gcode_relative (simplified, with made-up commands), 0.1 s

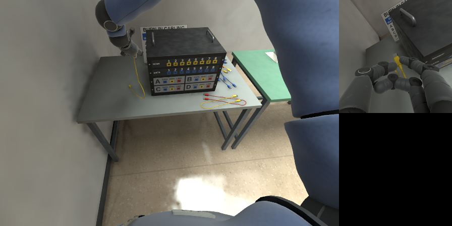R 958 101 1154, 77 -3 -63, -36 -84 -40, 0, tips 0 -7 169, 15 19 177, -15 -25 119. Base. Head -7 49. Camera 135 -12 1563, 64 -8 -76, -13 -99 0

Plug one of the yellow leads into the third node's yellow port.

G91 G1 X-9.9 Y-12.0 Z-16.9
